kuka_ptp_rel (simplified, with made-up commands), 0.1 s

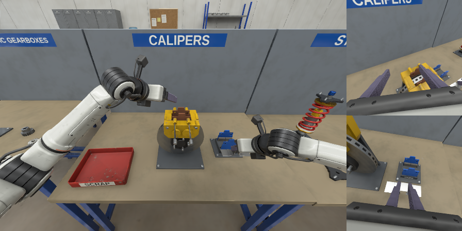R joints 72 67 -87 116 -135 61 63, 543 -313 906, 60 -2 -80, -4 -100 0, 24. L joints 65 20 -47 98 -144 76 36, 653 26 1114, 75 -36 -55, -38 -92 9, 100. Torso joints 381. Base. Camera 158 -3 1367, 82 -3 -57, -3 -100 0

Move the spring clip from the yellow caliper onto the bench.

R: PTP_REL {A1 -2.92, A2 -0.45, A3 -0.99, A4 -0.92, A5 -3.88, A6 -2.15, A7 2.30}
R: GRIP(0.0)
L: PTP_REL {A1 2.32, A2 -3.52, A3 -3.19, A4 -0.78, A5 -2.05, A6 4.96, A7 5.55}
